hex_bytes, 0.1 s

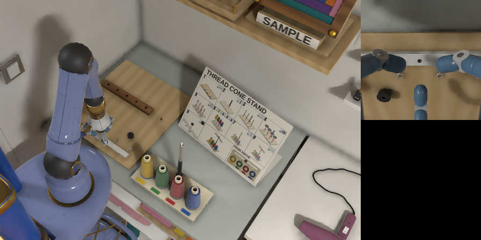R -263 1383 929, 0 100 1, -40 -1 92, 40, tips 0 -28 132, 24 14 133, -24 14 133. Base. Camera 1439, 3 80 59, 100 -4 0

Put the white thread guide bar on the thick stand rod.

7F77EC87A800800800B82800800800800800800800800800800800800
